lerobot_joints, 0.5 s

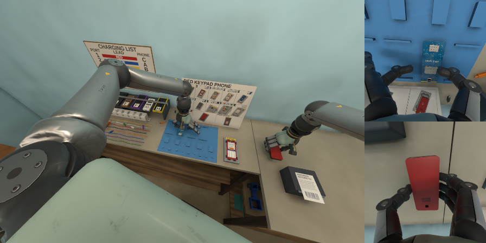R joints 96 28 -126 66 -60 17 27, 647 -281 63, 1 0 -100, -24 97 0, 50, tips 0 -35 145, 23 33 146, 0 33 146, -23 33 146. L joints 90 36 -115 88 -65 1 65, 562 248 34, 0 0 -100, -24 97 0, 46, tips 0 33 129, 23 -102 129, 0 -31 131, -23 -101 131. Torso joints 764. Base. Head 27 50. Camera 131 40 686, 57 29 -77, 45 -89 0
{"right_j1.pos": 95.9, "right_j2.pos": 27.9, "right_j3.pos": -125.9, "right_j4.pos": 66.2, "right_j5.pos": -60.2, "right_j6.pos": 17.0, "right_j7.pos": 27.3, "right_grip.pos": 39, "right_thumb_x.pos": 0.0, "right_thumb_y.pos": -34.6, "right_thumb_z.pos": 144.7, "right_index_x.pos": 23.0, "right_index_y.pos": 32.6, "right_index_z.pos": 146.1, "right_middle_x.pos": 0.0, "right_middle_y.pos": 32.7, "right_middle_z.pos": 146.0, "right_ring_x.pos": -23.0, "right_ring_y.pos": 32.8, "right_ring_z.pos": 146.0, "left_j1.pos": 90.5, "left_j2.pos": 36.5, "left_j3.pos": -115.4, "left_j4.pos": 87.6, "left_j5.pos": -64.8, "left_j6.pos": 0.9, "left_j7.pos": 65.0, "left_grip.pos": 36, "left_thumb_x.pos": 0.0, "left_thumb_y.pos": 32.6, "left_thumb_z.pos": 129.1, "left_index_x.pos": 23.0, "left_index_y.pos": -102.4, "left_index_z.pos": 129.1, "left_middle_x.pos": 0.0, "left_middle_y.pos": -31.1, "left_middle_z.pos": 130.8, "left_ring_x.pos": -23.0, "left_ring_y.pos": -100.6, "left_ring_z.pos": 131.0, "t1.pos": 764.5, "forward.pos": 0.0, "left.pos": 0.0, "turn_left.pos": 0.0, "pan.pos": 26.7, "tilt.pos": 50.0}

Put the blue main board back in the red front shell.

{"right_j1.pos": 95.9, "right_j2.pos": 27.9, "right_j3.pos": -125.9, "right_j4.pos": 66.2, "right_j5.pos": -60.2, "right_j6.pos": 17.1, "right_j7.pos": 27.3, "right_grip.pos": 28, "right_thumb_x.pos": 0.0, "right_thumb_y.pos": -2.7, "right_thumb_z.pos": 134.7, "right_index_x.pos": 23.0, "right_index_y.pos": 14.3, "right_index_z.pos": 141.4, "right_middle_x.pos": 0.0, "right_middle_y.pos": 14.4, "right_middle_z.pos": 141.4, "right_ring_x.pos": -23.0, "right_ring_y.pos": 14.6, "right_ring_z.pos": 141.4, "left_j1.pos": 89.9, "left_j2.pos": 37.7, "left_j3.pos": -116.0, "left_j4.pos": 86.1, "left_j5.pos": -64.1, "left_j6.pos": 1.0, "left_j7.pos": 62.5, "left_grip.pos": 37, "left_thumb_x.pos": 0.0, "left_thumb_y.pos": 32.1, "left_thumb_z.pos": 128.8, "left_index_x.pos": 23.0, "left_index_y.pos": -102.4, "left_index_z.pos": 129.0, "left_middle_x.pos": 0.0, "left_middle_y.pos": -31.1, "left_middle_z.pos": 130.8, "left_ring_x.pos": -23.0, "left_ring_y.pos": -103.6, "left_ring_z.pos": 128.0, "t1.pos": 764.5, "forward.pos": 0.1, "left.pos": -0.2, "turn_left.pos": 0.0, "pan.pos": 26.6, "tilt.pos": 50.0}
